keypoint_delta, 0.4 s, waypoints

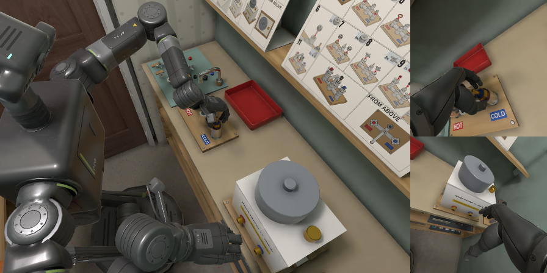R -3 598 113, 0 100 0, 99 0 17, 96, tips 15 -12 123, 21 106 124, 4 106 125, -13 107 122, -28 104 102. L 31 731 573, 1 100 -1, -82 0 -57, 37, tips 15 -21 124, 24 -72 125, 6 -73 125, -10 -40 66, -22 -39 59. Base. Camera 834, -2 82 57, 100 2 0

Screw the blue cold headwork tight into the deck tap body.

R500500500500500499500500499t500500500 L500500500537500487459501514t500495500i500504500m500506500r500500500l500500500 B500500500
